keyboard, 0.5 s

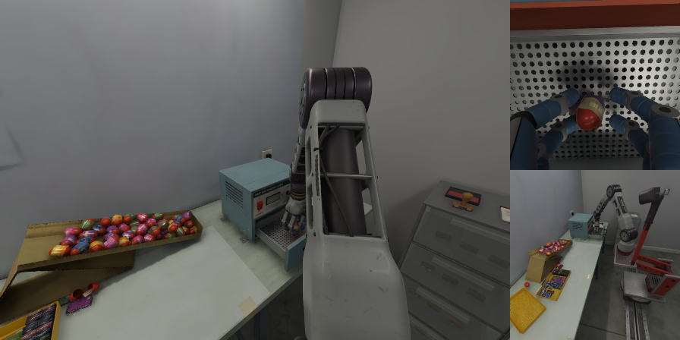R 171 526 628, 0 100 -1, -79 0 -62, 35, tips 19 -26 146, 18 25 146, -18 25 146, -18 -26 146. Base. Camera 592, 0 38 92, 100 0 0

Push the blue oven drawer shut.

> r24 z15 thumb 0 -8 0 index 0 9 0 middle 0 8 1 ring 0 -8 0
